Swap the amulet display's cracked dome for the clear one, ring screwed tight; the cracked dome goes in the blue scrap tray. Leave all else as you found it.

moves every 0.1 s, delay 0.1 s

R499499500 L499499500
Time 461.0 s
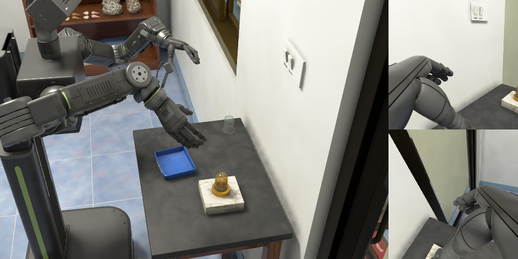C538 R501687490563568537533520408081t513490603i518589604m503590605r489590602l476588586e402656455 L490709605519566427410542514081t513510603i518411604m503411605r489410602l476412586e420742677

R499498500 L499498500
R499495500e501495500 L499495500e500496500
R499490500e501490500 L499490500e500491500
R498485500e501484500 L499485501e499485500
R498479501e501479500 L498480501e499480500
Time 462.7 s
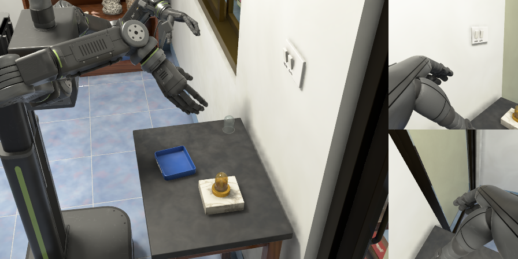C538 R501658490563568537533520408081t513490603i518589604m503590605r489590602l476588586e402629455 L490681605519566428410542514081t513510603i518411604m503411605r489410602l476412586e421715678

R499472500e501472500 L499472501e500473500
R499472500e500472500 L499472500e500473500
R498472500e500472500 L499472500e500473500
R498472500e501472500 L499472500e500473500
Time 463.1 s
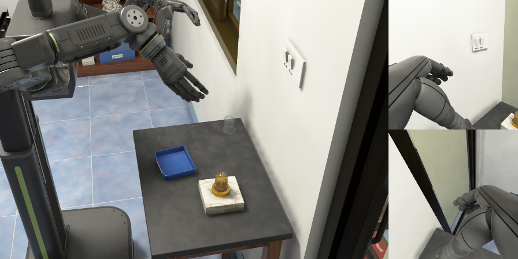C538 R501650490563568537533520408081t513490603i518589604m503590605r489590602l476588586e402620455 L490672606519566428410542514081t513510603i518411604m503411605r489410602l476412586e421706678

R498471500e501472500 L499472500e500472500
R499471501e501472500 L498471500e500472500
R499471501e501472501 L498471501e500472500
R499473501e501472500 L498473501e500474500
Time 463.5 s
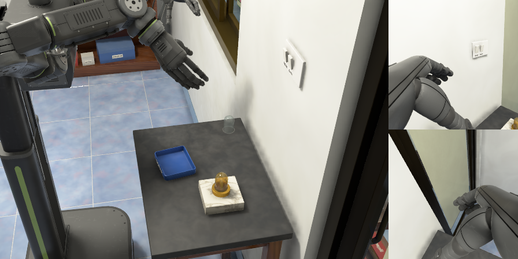C538 R501641490563568537533520408081t513490603i518589604m503590605r489590602l476588586e402611455 L490663605519566428410542514081t513510603i518411604m503411605r489410602l476412586e421697678

R498474500e501473500 L499474501e499474500
R498473500e501473500 L499473500e500473499
R498472500e501472500 L499472500e500473500
R499471500e501472500 L499471500e501472500
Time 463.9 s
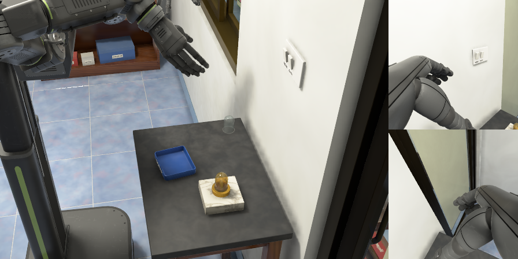C538 R501632490563568537533520408081t513490603i518589604m503590605r489590602l476588586e402602455 L490654606519566428410542514081t513510603i518411604m503411605r489410602l476412586e421688678

R499472500e501472500 L498472500e500473500
R499472500e501472500 L498472501e500473500
R498474501e501472500 L498474501e499474500
R498477501e501474499 L499477500e497476499
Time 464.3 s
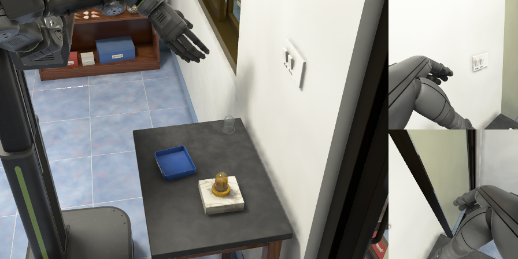C538 R501623490563568537533520408081t513490603i518589604m503590605r489590602l476588586e402593455 L490645605519566428410542514081t513510603i518411604m503411605r489410602l476412586e421679678

R498482501e501478499 L499482500e497480499
R499488500e501485499 L499488500e498487499
hold
hold
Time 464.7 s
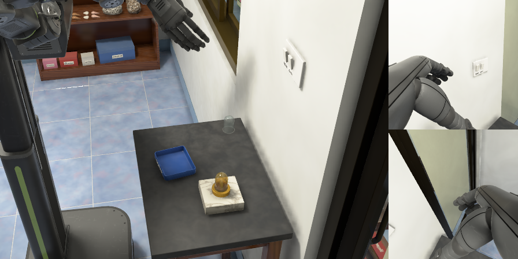C538 R501617490563568537533520408081t513490603i518589604m503590605r489590602l476588586e402586455 L490639605519566427410542514081t513510603i518411604m503411605r489410602l476412586e420672677

hold
hold
hold
B500499500
B502492502
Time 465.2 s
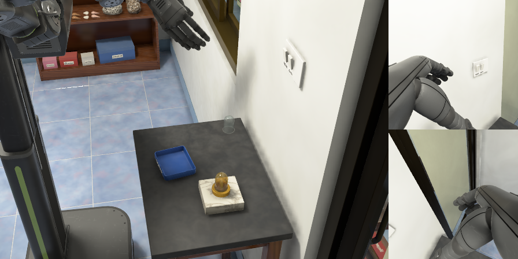C538 R501616490563568537533520408081t513490603i518589604m503590605r489590602l476588586e402585455 L490639605519566427410542514081t513510603i518411604m503411605r489410602l476412586e420672677

R498499500 B505481505
B508469508
B510459510
B513451512
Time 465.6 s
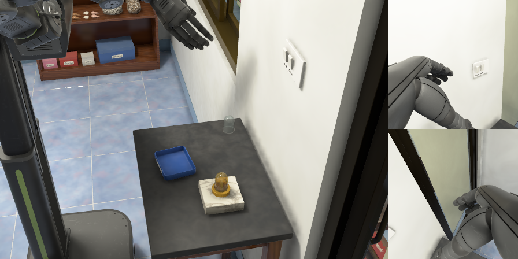C538 R504616487563568537534519408081t513490603i518589604m503590605r489590602l476588586e407585448 L492639602521566427410542513081t513510603i518411604m503411605r489410602l476412586e422672671

R500500495 B515445513
B516441514
B515440515
B515442514
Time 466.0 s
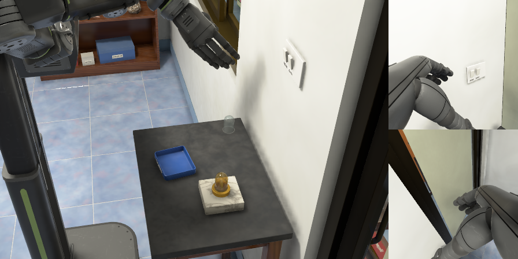C538 R517616468561568540537520409081t513490603i518589604m503590605r489590602l476588586e420585428 L501639583523566429410542510081t513510603i518411604m503411605r489410602l476412586e427672651

B514447513
B512453511
B510462509
B507472507
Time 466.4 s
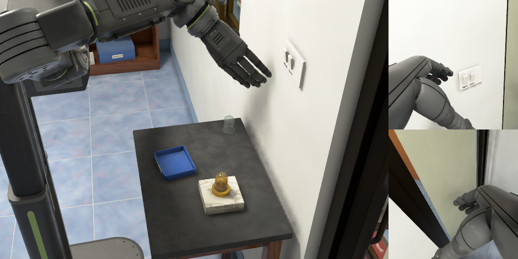C538 R530617451560568542541520411081t513490603i518589604m503590605r489590602l476588586e435585408 L509639565526566430409542506081t513510603i518411604m503411605r489410602l476412586e432672632

B504484504
hold
hold
hold
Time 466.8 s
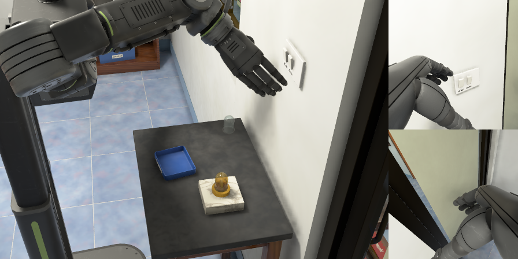C538 R535616446559568543542520411081t513490603i518589604m503590605r489590602l476588586e440585402 L512638560527566430409542505081t513510603i518411604m503411605r489410602l476412586e434672625

hold
hold
hold
hold
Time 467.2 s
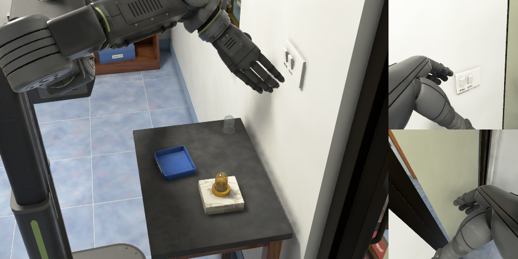C538 R534616447559568543542519411081t513490603i518589604m503590605r489590602l476588586e440585402 L512639561527566430409542505081t513510603i518411604m503411605r489410602l476412586e435672625

hold
hold
hold
hold
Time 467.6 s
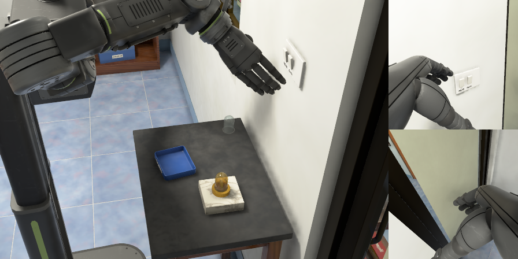C538 R534616447559568543542520411081t513490603i518589604m503590605r489590602l476588586e440585402 L512638560527566430409542505081t513510603i518411604m503411605r489410602l476412586e435672625

hold
hold
L498500499499500501500
L497500497495501503500
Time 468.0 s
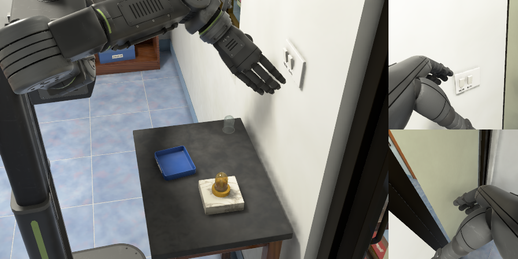C538 R535616447559568543542520411081t513490603i518589604m503590605r489590602l476588586e440585402 L512639560527566430409542505081t513510603i518411604m503411605r489410602l476412586e435672625

L495501493489501507500e498501500
L494501488481502513500e497502500
L493502483474503519500e496502501
L492502479466504526500e495503499
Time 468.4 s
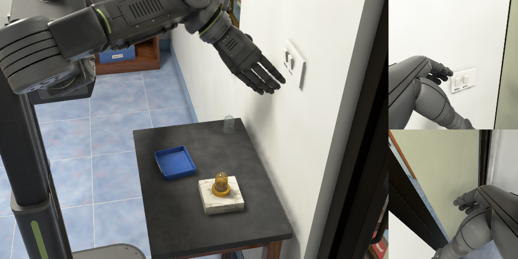C538 R534616447559568543542520411081t513490603i518589604m503590605r489590602l476588586e440585402 L511639558522560423407536502081t513510603i518411604m503411605r489410602l476412586e434672625

L491501478459504533500e494505499
L491500478453503541500e492505499
L492499481447503549500e491506499
L495500484442504557500e490507499
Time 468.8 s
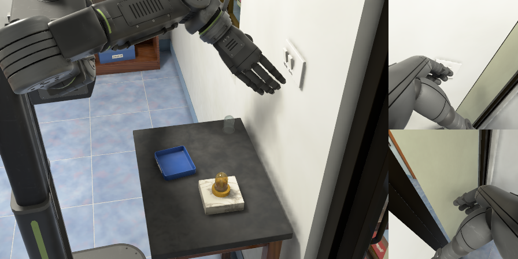C538 R534616447559568543542520411081t513490603i518589604m503590605r489590602l476588586e440585402 L508638551503527404400502498081t513510603i518411604m503411605r489410602l476412586e433673625

L500502490438504564500e489507499
L507507496435504572500e488508498
L513514502433504578500e487507498
L518524507431504584500e486508498
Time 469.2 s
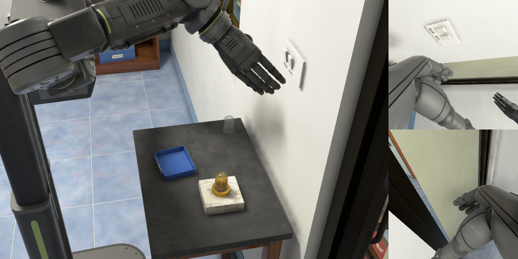C538 R534616447559568543542520411081t513490603i518589604m503590605r489590602l476588586e440585402 L508636546503461408421443522081t513510603i518411604m503410605r489410602l476412586e429676624

L522536511429504588500e486507498
L523549513427503592500e485507498
L521563513425502594500
L516575513424501594500
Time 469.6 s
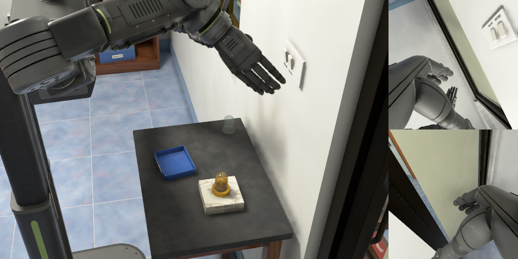C538 R534616447559568543542520411081t513490603i518589604m503590605r489590602l476588586e440585402 L516645550559433455490439578081t513510603i518411604m503410605r489410602l476412586e424678623

L509585510424498592500
L500591508425495589500
L491593504427491586500
L482593502429487582500e485504499
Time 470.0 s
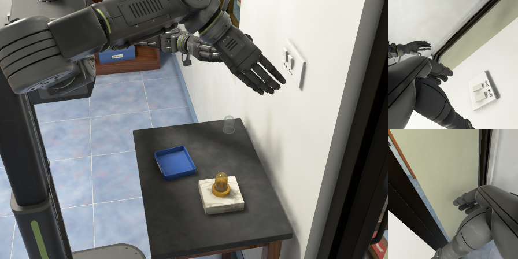C538 R534616447559568543542520411081t513490603i518589604m503590605r489590602l476588586e440585402 L522673555599502488511528596081t513510603i518411604m503410605r489410602l476412586e419680623

L474589500433483578500
L469583499438479572500
L465575498444477566500e488501500
L463568498451476560500e490501500
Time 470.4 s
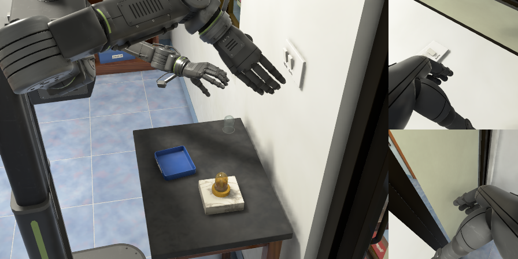C538 R534616447559568543542520411081t513490603i518589604m503590605r489590602l476588586e440585402 L515705555567569472448570548081t513510603i518411604m503410605r489410602l476412586e414682622

L463559498459476553500e491500501
L465551499466476546500e492500501
L469542499473479538500e494500500
L474533499479482531500e496500500
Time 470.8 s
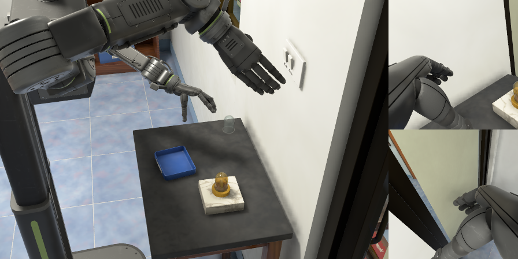C538 R534616447559568543542520411081t513490603i518589604m503590605r489590602l476588586e440585402 L502726553529579446406534499081t513510603i518411604m503410605r489410602l476412586e410682622

L480524499485487523500e497500500
L487514500491491514500e498500501
L492507500e499500501
L496502501499498503500e500500501
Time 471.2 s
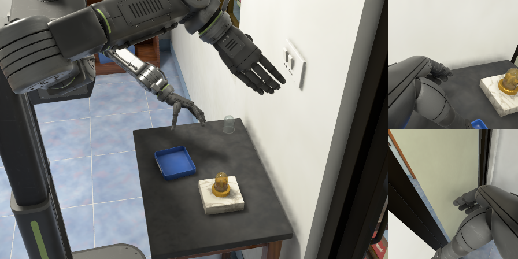C538 R534616447559568543542520411081t513490603i518589604m503590605r489590602l476588586e440585402 L495735553517573434402503478081t513510603i518411604m503410605r489410602l476412586e409683622

Le501500500
hold
hold
hold
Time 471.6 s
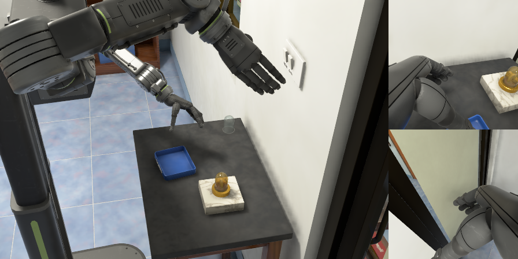C538 R534616447559568543542520411081t513490603i518589604m503590605r489590602l476588586e440585402 L494736553516573434403500476081t513510603i518411604m503410605r489410602l476412586e409683622

hold
hold
L498499500
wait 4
R499502502502500500500
R501510507508500502500
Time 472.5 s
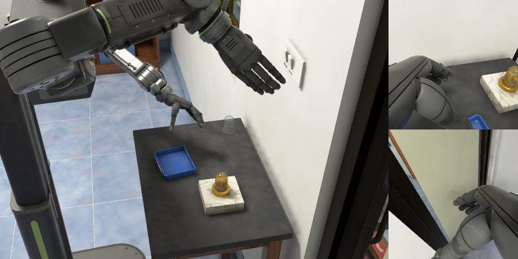C538 R534616447559568543542520411081t513490603i518589604m503590605r489590602l476588586e440585402 L494736553516573434403500476081t513510603i518411604m503410605r489410602l476412586e408683622

R504521514518501505500
R507533522530502508500e520523489
R508544530541504512500e525535485
R507554538552508517500e529547483
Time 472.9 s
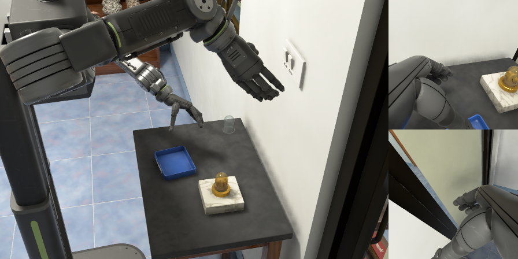C538 R536623452556561556539541417081t513490603i518589604m503590605r489590602l476588586e443589400 L494736553516573434403500476081t513510603i518411604m503410605r489410602l476412586e408683622

R505560544562513523500e531561482
R502564548571519531500e530572484
R499565549578525539500e524585486
R497565547583531548500e517596492
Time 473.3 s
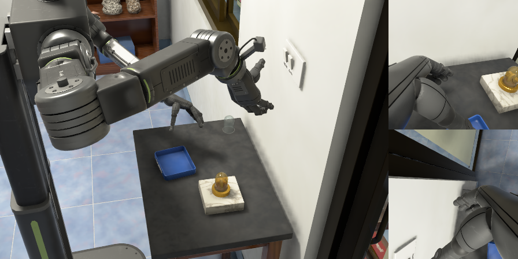C538 R538642467555526579511592461081t513490603i518589604m503590605r489590602l476588586e453606395 L494736553516573434403500476081t513510603i518411604m503410605r489410602l476412586e408682622

R495565542586537556500e507604499
R494567536587541565500e494610507
R493570527587544572500e479610515
R490575518586545577500e465607524
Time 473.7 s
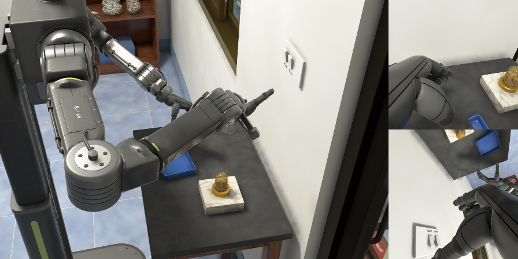C538 R539662480580498560458570558081t513490603i518589604m503590605r490590602l476588586e457637393 L494736553516573434403500476081t513510603i518411604m503410605r489410602l476412586e408682622

R486582511584546580500e452600533
R479588506582546580500
R472592503579546579500
R463592503574545575500
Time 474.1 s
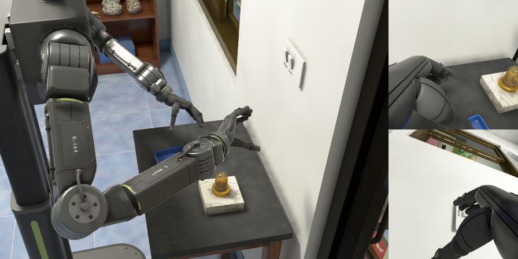C538 R535690482588538528489459591081t513490603i518589604m503590605r490590602l476588586e444670402 L494736553516573434403500476081t513510603i518411604m503410605r489410602l476412586e408682622

R456590503568543570500
R451584506561541563500e434535551
R449575508553538555500e440524548
R451564510544534547500
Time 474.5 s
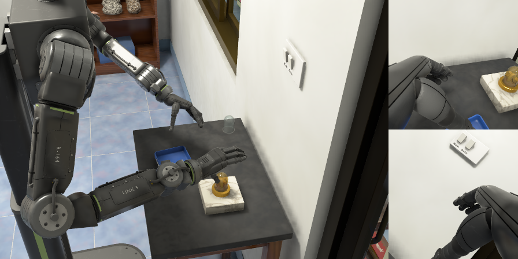C538 R521719484557573537568432528081t513490603i518589604m503590605r490590602l476588586e422688418 L494736553516573434403500476081t513510603i518411604m503410605r489410602l476412586e408682622

R456550510535529538500
R465537508526522529500
R475524506517515519500
R486513503509508511500
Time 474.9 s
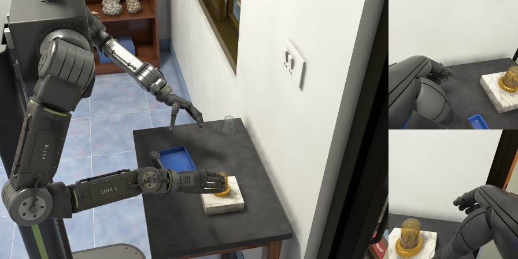C538 R507736487539576552592465481081t513490603i518589604m503590605r490590602l476588586e407692431 L494736553516573434403500476081t513510603i518411604m503410605r489410602l476412586e409682622

R493505501504504505500
hold
R499500500
hold
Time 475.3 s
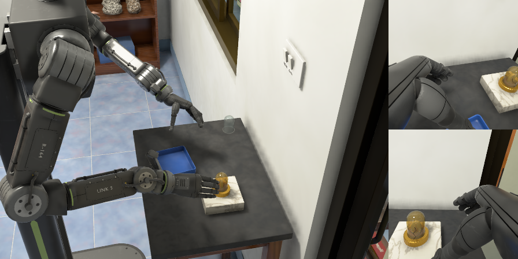C538 R504738488537575554593473474081t513490603i518589604m503590605r490590602l476588586e404692434 L494736553516573434403500476081t513510603i518411604m503410605r489410602l476412586e409682622

hold
R506499507493499504500t500504501i500496501m500495500r500496500l500497502e519503491 Lt500496501i500504501m500504500r500505500l500503502
R513499515487498508500i500495501r500495500e536508489 Lt500490501i500510501m500510500r500510500l500507504
R518499521482497511500i500494501m500495500r500495500l500497502e549512492 Lt500489501i500511501m500512500r500512500l500509504
R519499522480497512500t500506500i500494500m500495500r500495500l500496502e553514500 Lt500494500i500505500m500505500r500505500l500504502
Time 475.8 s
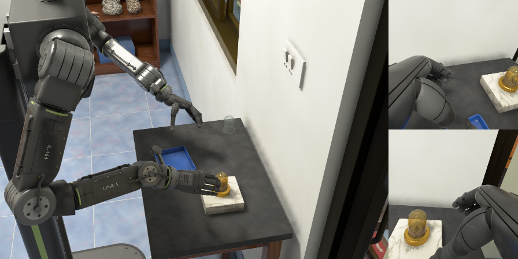C538 R506738491533581548594475478079t513493604i518585605m503585605r490586602l476585587e408693432 L494736553516573434403500476074t513504605i518418606m503417605r490417602l476417588e409682622

R519499523479497513500m500495500r500495500 Lt500498500r500504500l500503501
R518499523479497513500t500509501i500497500m500498500l500497502 Lt500493500i500503500m500502500
R518499524479497513500t500502500i500499500m500498500l501500500 Lt500498500i500502500
R518499524480497513500i500501500l500499501 Lt500495500i500502500m500502500
